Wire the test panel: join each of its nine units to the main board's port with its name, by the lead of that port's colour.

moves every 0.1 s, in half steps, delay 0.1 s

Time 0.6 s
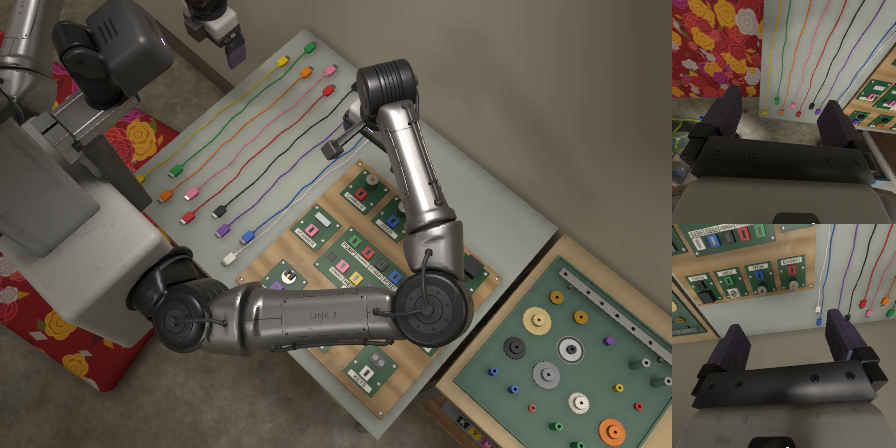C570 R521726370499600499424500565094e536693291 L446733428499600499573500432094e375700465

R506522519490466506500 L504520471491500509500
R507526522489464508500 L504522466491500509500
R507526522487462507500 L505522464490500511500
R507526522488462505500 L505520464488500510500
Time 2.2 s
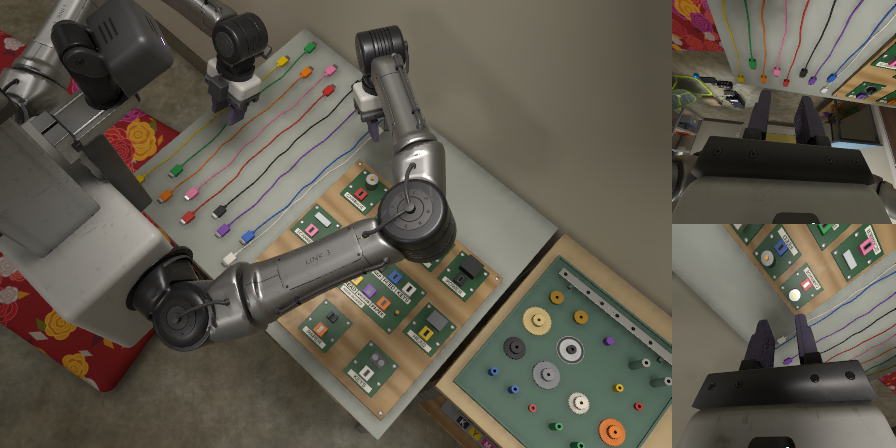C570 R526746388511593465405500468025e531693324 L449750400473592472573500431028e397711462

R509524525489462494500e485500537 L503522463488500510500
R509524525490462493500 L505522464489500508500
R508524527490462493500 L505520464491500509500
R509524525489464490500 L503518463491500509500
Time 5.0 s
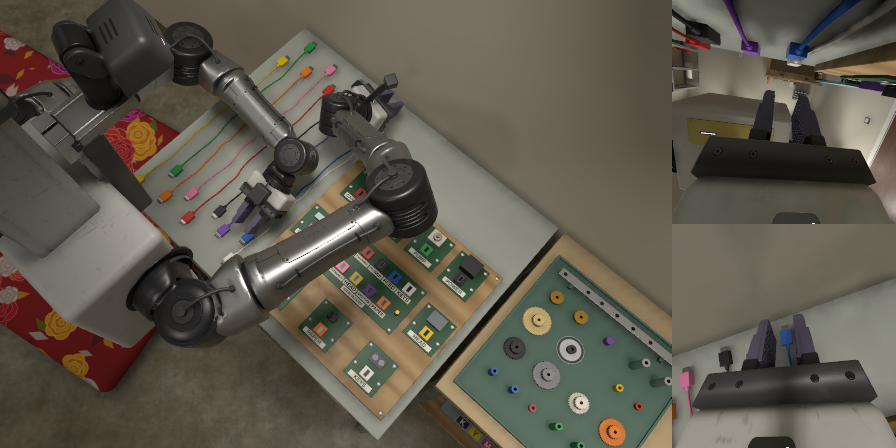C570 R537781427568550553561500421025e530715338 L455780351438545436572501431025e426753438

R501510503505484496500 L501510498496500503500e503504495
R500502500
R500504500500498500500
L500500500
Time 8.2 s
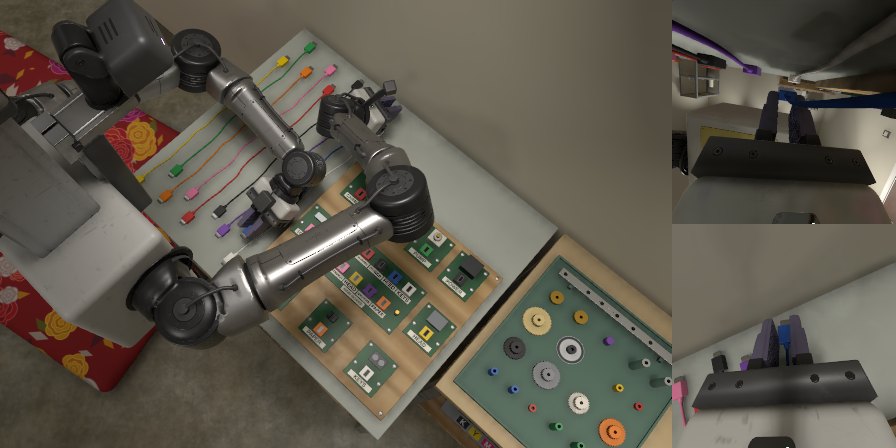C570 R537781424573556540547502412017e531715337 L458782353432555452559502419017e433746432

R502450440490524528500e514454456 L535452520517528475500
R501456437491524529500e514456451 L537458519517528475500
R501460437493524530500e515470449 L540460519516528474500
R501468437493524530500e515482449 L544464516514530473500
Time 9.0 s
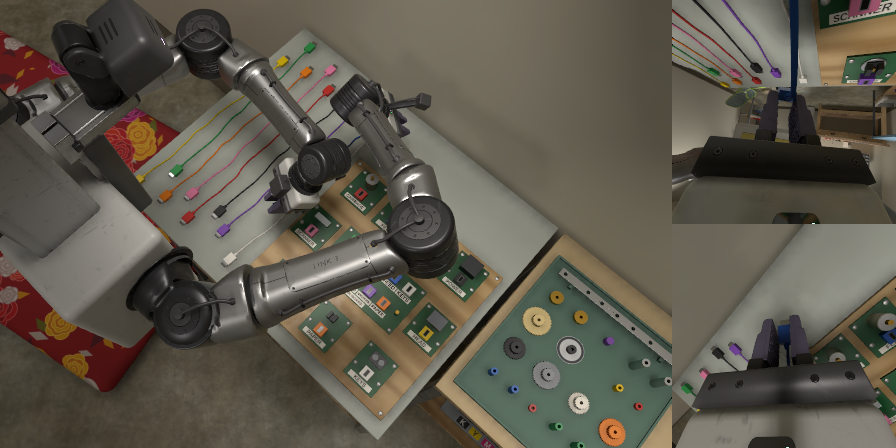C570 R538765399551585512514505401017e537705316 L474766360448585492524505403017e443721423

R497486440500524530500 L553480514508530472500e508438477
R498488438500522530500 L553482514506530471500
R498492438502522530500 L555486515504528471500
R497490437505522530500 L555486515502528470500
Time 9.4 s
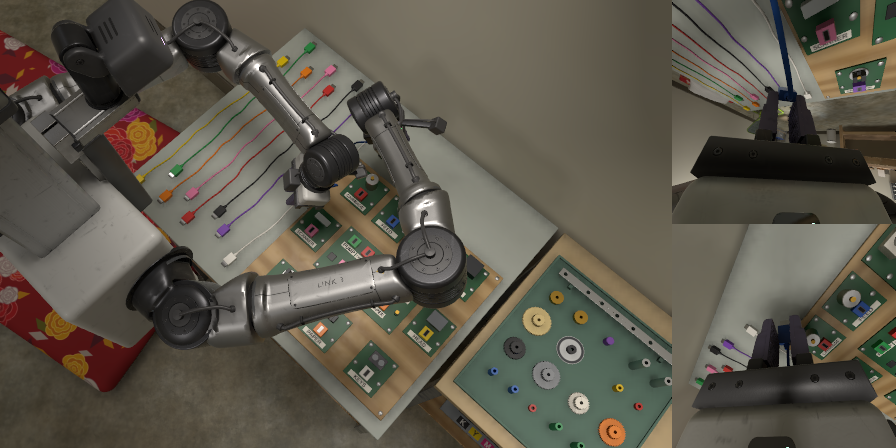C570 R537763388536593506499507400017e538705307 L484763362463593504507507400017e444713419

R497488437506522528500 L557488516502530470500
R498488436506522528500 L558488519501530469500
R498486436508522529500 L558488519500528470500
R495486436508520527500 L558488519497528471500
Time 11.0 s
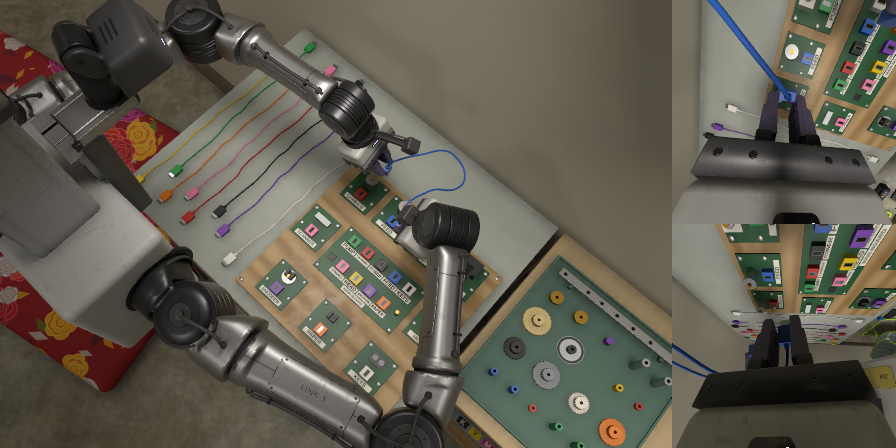C570 R536752341475591534441514420017e527719246 L526752374540591486441514420017e440716427

hold
R502500501500500500500
hold
R500500500
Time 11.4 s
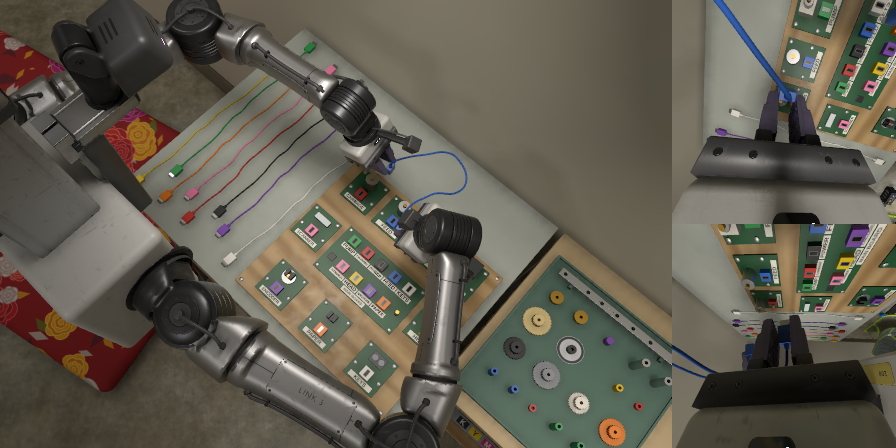C570 R536752339475590535440513421017e526720245 L527752374541590485440515421017e440717427

B500500497
B500500486
B500500470
B500500460
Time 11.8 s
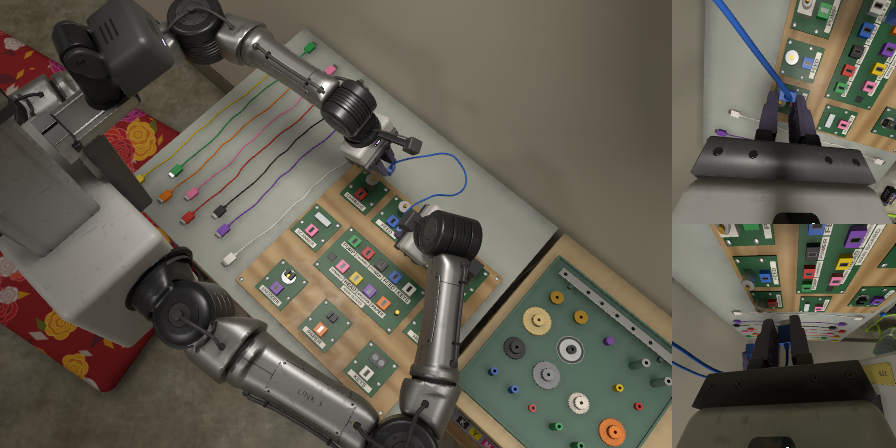C570 R536752338475590535439513422017e525720243 L527752373541590485439515422017e442717426

B500500462
B500500478
hold
hold
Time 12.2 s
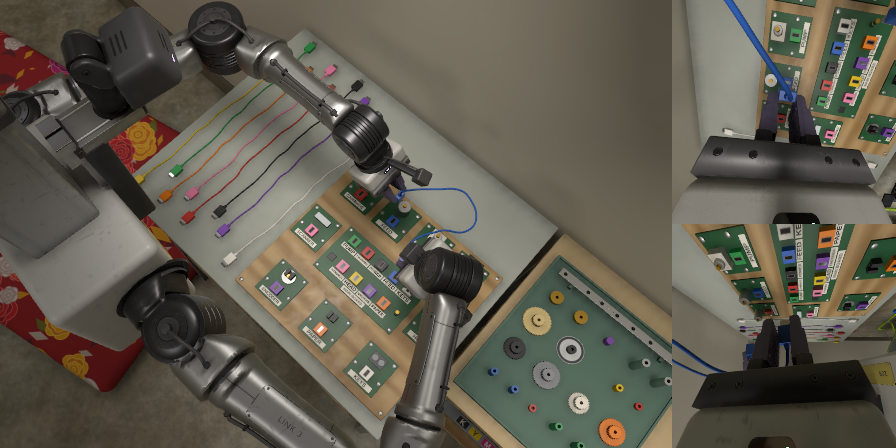C570 R536752324479590537431513428017e516720231 L531753359539590481432514429017e451717421

hold
hold
hold
hold
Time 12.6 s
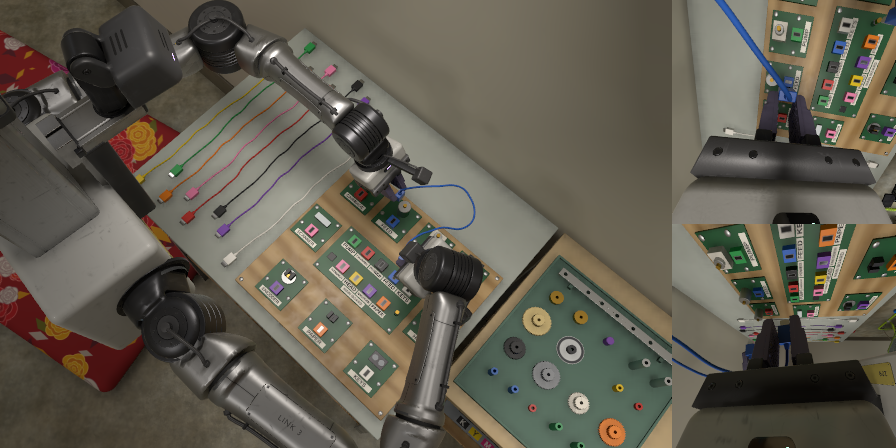C570 R536752325478590537432513428017e517720232 L531752360539590481432515428017e451717422

hold
hold
hold
R499518497 L498518499
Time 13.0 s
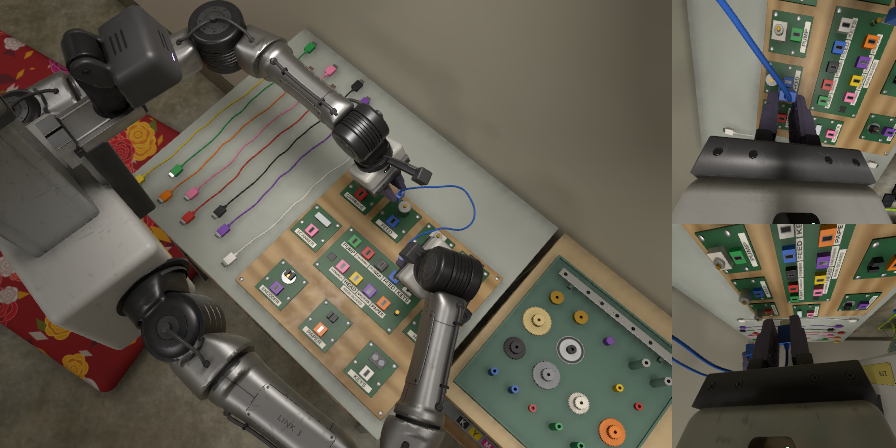C570 R536752325478590537432513428017e517720232 L531752360539590481432515428017e451717421

R499536497 L498536499498500499500
R498550499 L498552499
R500556500 L500556500
R502562501 L504562501
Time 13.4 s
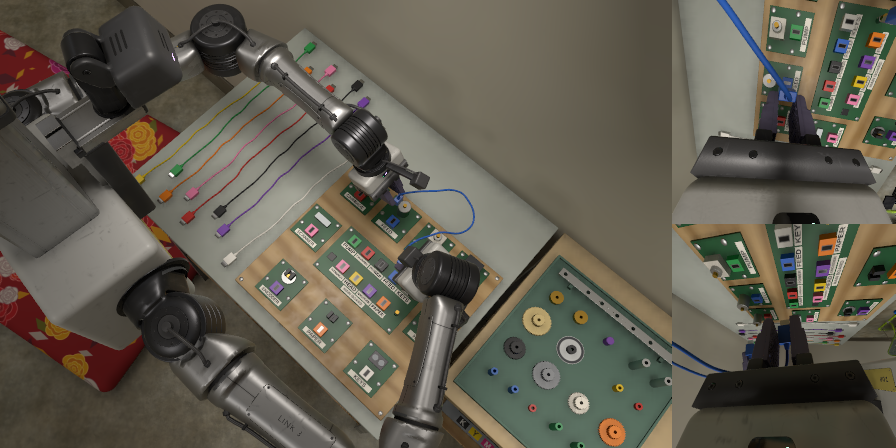C570 R536758324478590537432513428017e516721231 L531759360539590480432514428017e451721422

R502568501 L503568503
R501574503 L502576501e498538499
R500576500501500498500 L500578500e499536497
R500560500 L500562500
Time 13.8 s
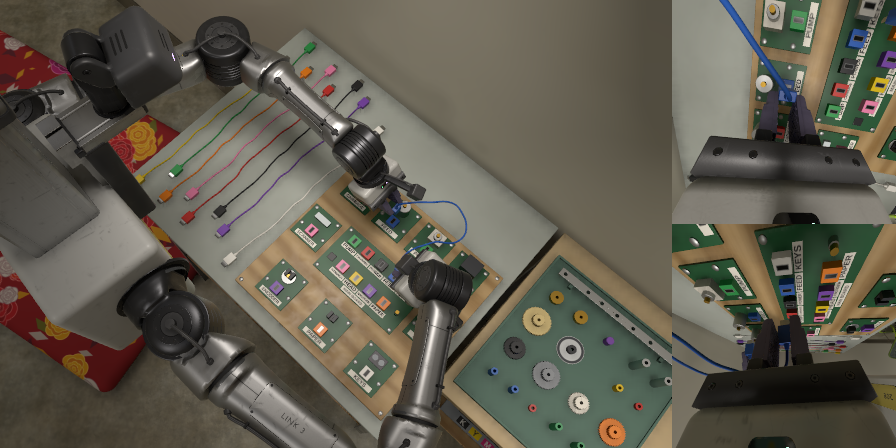C570 R536772325478590537432513428017e517723232 L531772360539590480432514428017e450729422

R501542498 L500542500
R500524500 L500524500
R500518500 L500516500
L498508499
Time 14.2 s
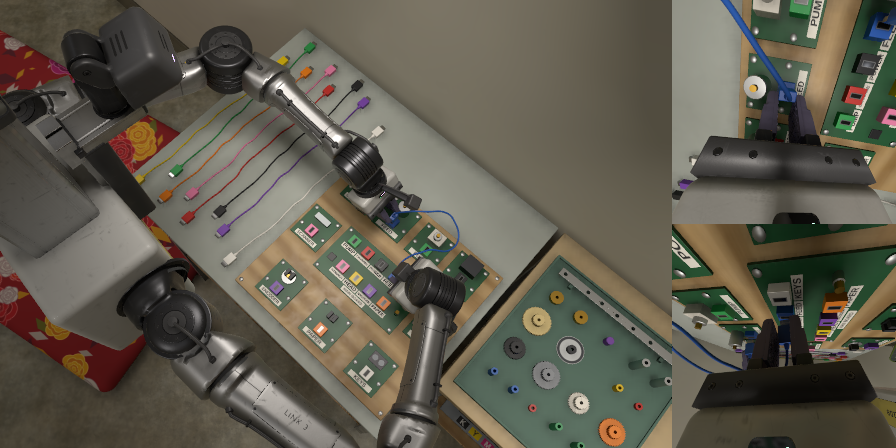C570 R536782325479590538432514428017e517725232 L531783360539590480432514428017e450734421

R499504497 L496504499499500502500
R495504496499500504500 L497504497497500503500
R495504496493500506500 L496504494493500506500
R497506497490500509500 L497506497492500510500
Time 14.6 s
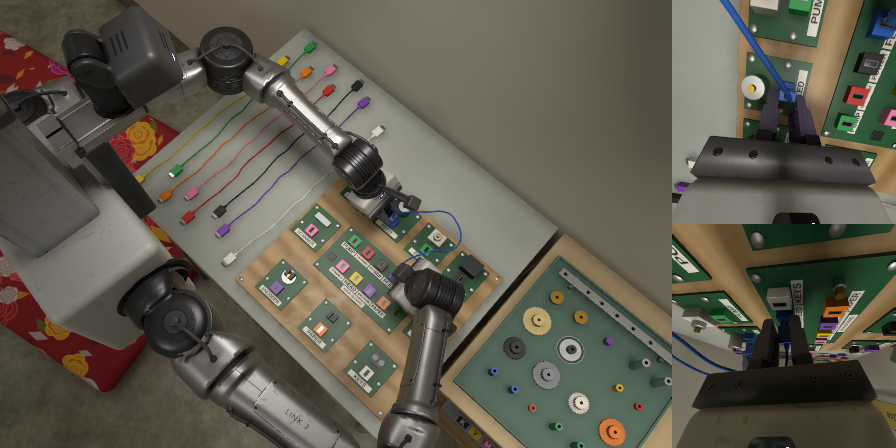C570 R536783324479590538432514428017e517725232 L531783360539590480432513428017e450735421

R498508499487500512500 L499508497489500511500
R499510502487500512500 L500510500489500513500
R499512502488500508500 L500510500489500511500
R499510502 L500510500
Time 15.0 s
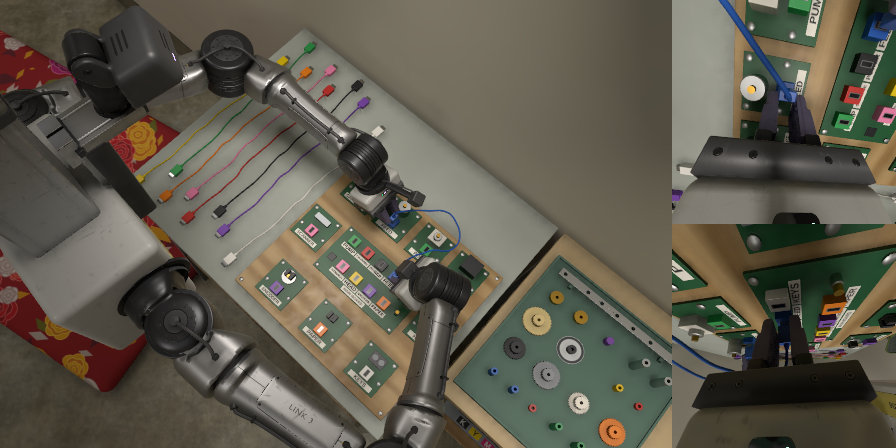C570 R537783325472591531431504428017e520725236 L531784360533591473431504427017e450737421

R498510499497500501500
R498508499e504496501
Re503494503
hold
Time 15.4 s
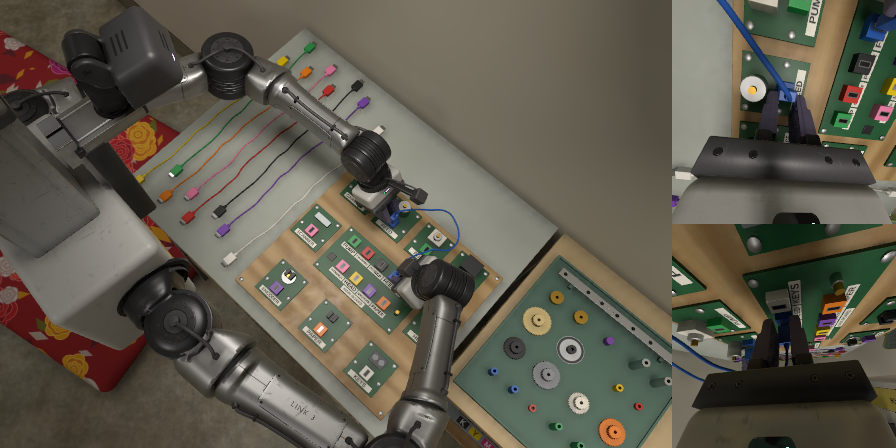C570 R537784325470591529431500428017e521725237 L531784361531591471431500427017e450738421

hold
R498514499 L498514499
R498520499 L498520499
R498524499 L498524499
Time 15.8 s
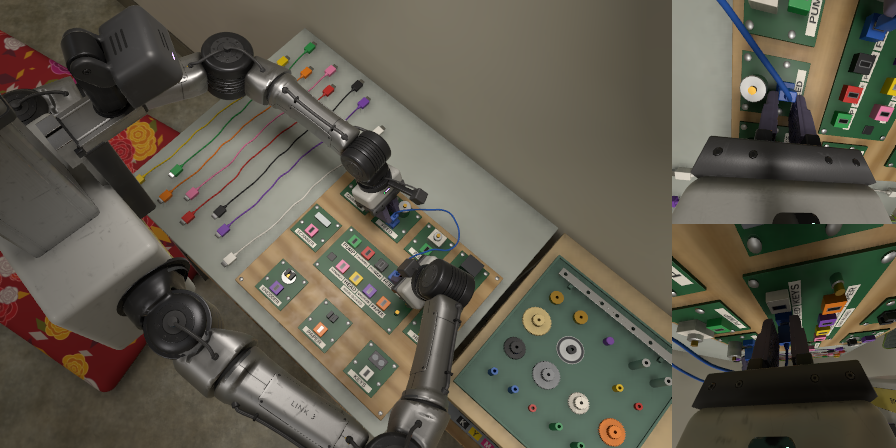C570 R537784325469590530431500427017e521724237 L531784361531590471431500427017e450738421

R498528499 L498526499
R498528499 L498522499
R498524499 L498518499
R498508499 L498508499
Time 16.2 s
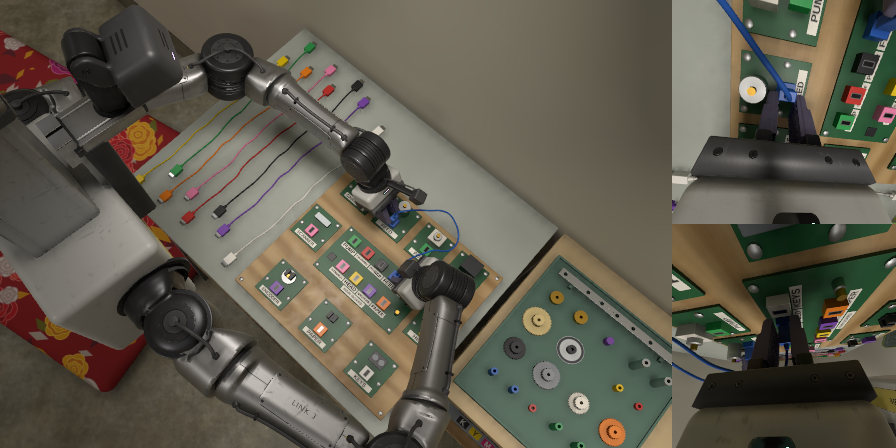C570 R537785325469590530431500427017e521724237 L531786361531590470431500427017e450739421

R498500499 L498498499
R498498499 L498496499
hold
hold
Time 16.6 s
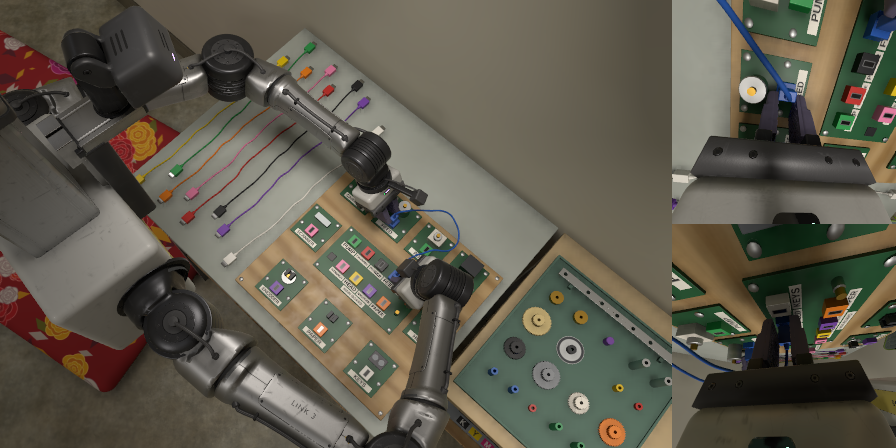C570 R537785325470591529431500428017e521724237 L531785361530591471431500427017e450739420

R498498499500500500510 L498496499500500500510
R498498499500500500508 L498496499500500500504
hold
hold
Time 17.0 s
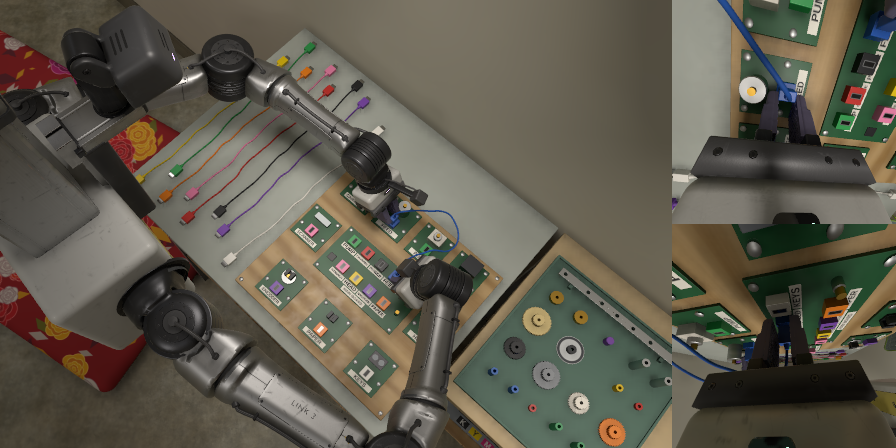C570 R537785325471591529431501428019e521724237 L531785361530591471431500427017e450738420

hold
hold
R503496499 L499496502
R506486496 L496486505
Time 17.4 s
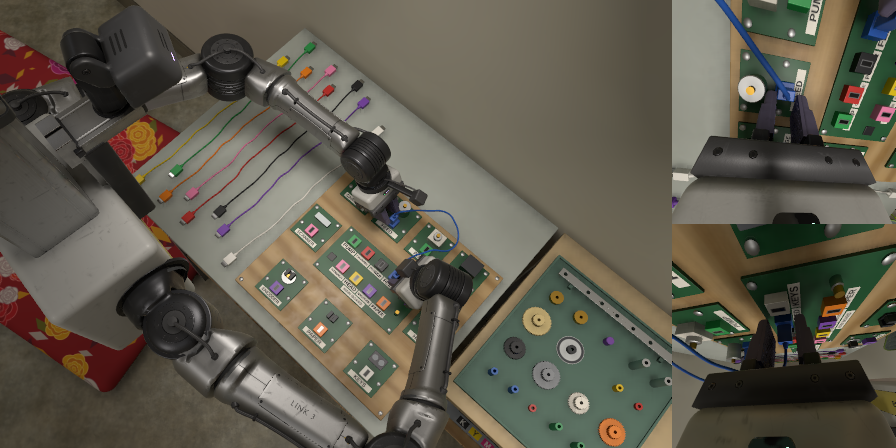C570 R537784325470591529431500428025e521724237 L531785361530591471431500427021e450738421

R512466492498498499500 L490468509502500501500
R516442487496496499500 L486446514503496503500
R517420494494488493500 L482426514505488509500e499444514
R515406510489478485500 L480410512511480515500e506422500
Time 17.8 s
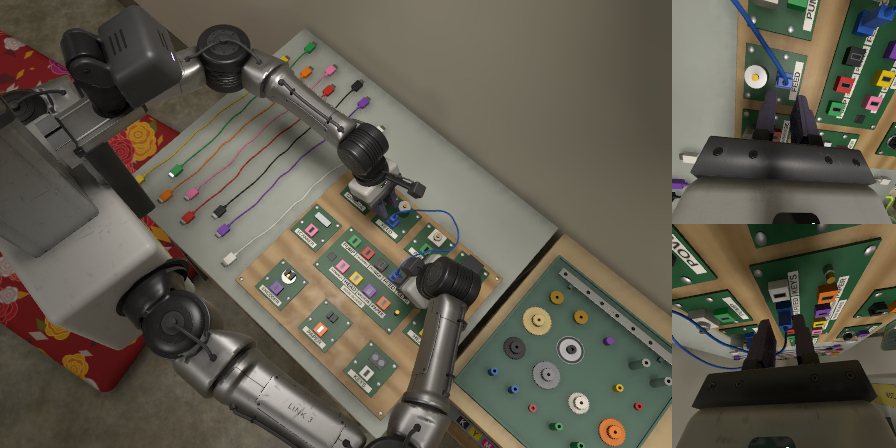C570 R539773323471592526434500425025e520722236 L528775363529592474434500425021e449731424

R510404534485472479500 L476408506516474519500
R505412553483470478500e538458568 L471414502517470522500
R501428569483470476500 L463426501515470523504
R499442584486470475500 L455440500514472525500
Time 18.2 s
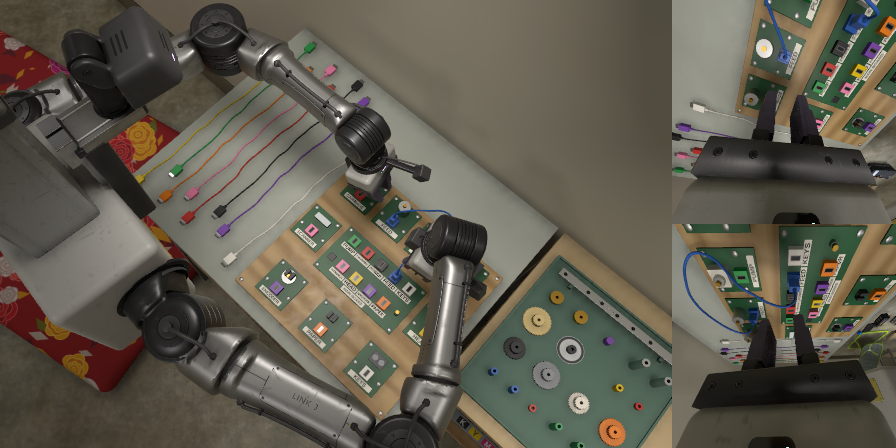C570 R541757330480597512448500415025e525717244 L524759364521597488448500415021e451719422

R496458593488470476500 L446452500511472526500
R495468601489470474500 L439462502511470526500
R494480603491470473500 L433474506511470528500
R493488605491470473500e515462609 L427484506508472529500
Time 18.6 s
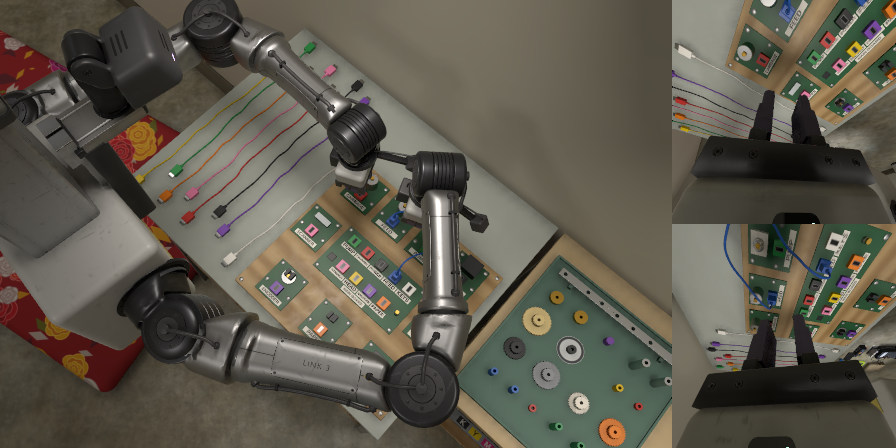C570 R540749350497600501467500405025e532708265 L512749364504600499467500406025e451710420

R493498600494472472500 L422496506506472528500
R491502600496472473500 L420504507506472528500e487492523
R489510599496470471500 L417512508505470530500e485500526
R488512596498470471500 L417516508503470531500e484508530
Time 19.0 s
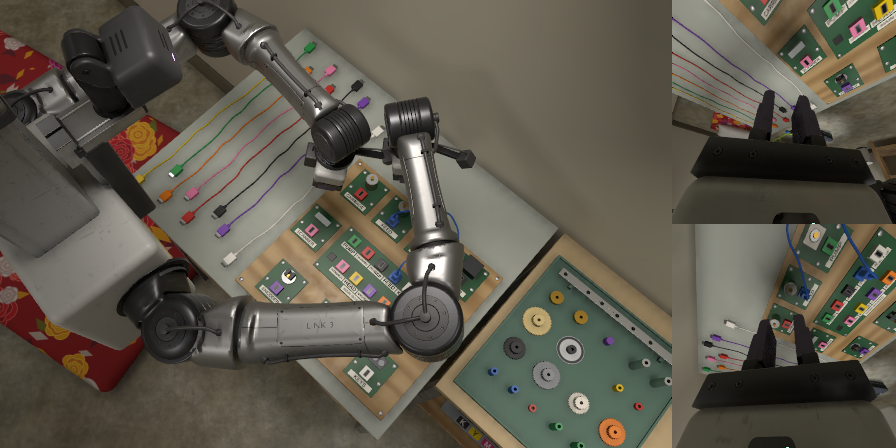C570 R538748373519598498490500400025e535701292 L494749365482598502489500401025e447707425

R485518593501472470500 L418522507499472530500
R485520589501472470500 L419526505499472530500
R481524587503472471500 L421530504497472531500
R478526588505470472500 L424534502497472531500
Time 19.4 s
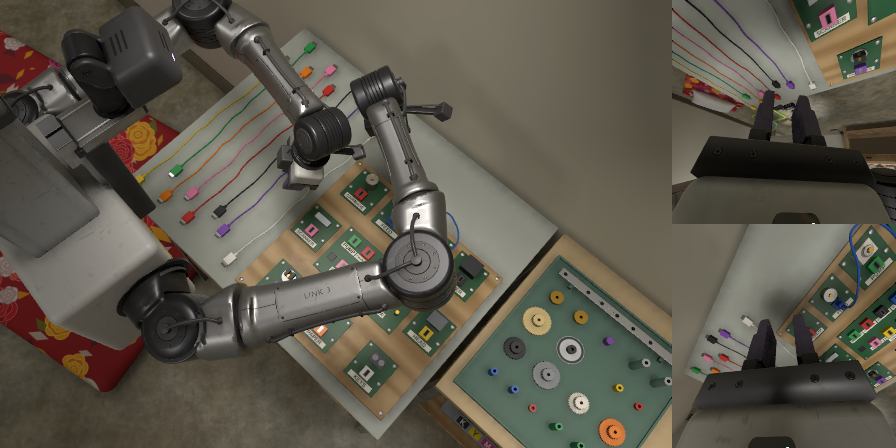C570 R535752392539592504511500401025e532701310 L478753367462592497509500400025e444711432

R476528587505472470500 L426536501495472530500
R475530587507472471500e478506573 L429536500493472529500
R472532588509472471500e476510572 L432538499491470529500
R469534589511470472500e474516571 L434540498491470529500
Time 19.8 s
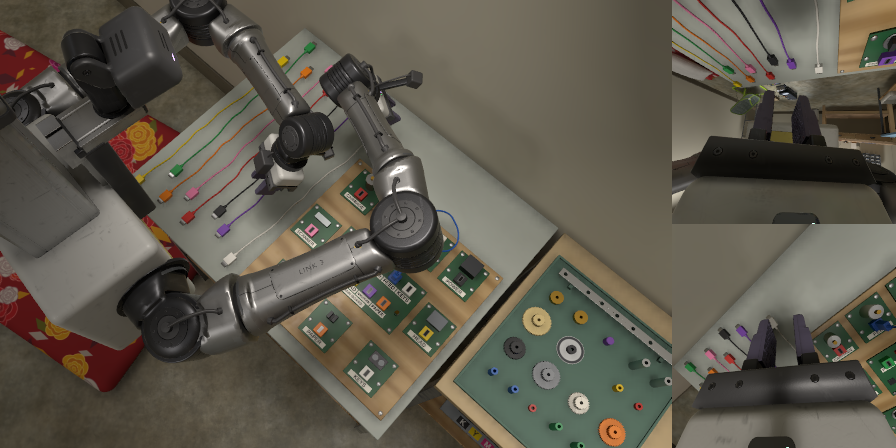C570 R531758407553583515528500404025e529703322 L465760367447584485527500404025e440717437

R467538590511470472500 L437542497488472530500
R467542590513472473500 L439542496486472529500
R468546588515472474500 L441542496485472526500
R468548586516472476500 L444544495485472526500
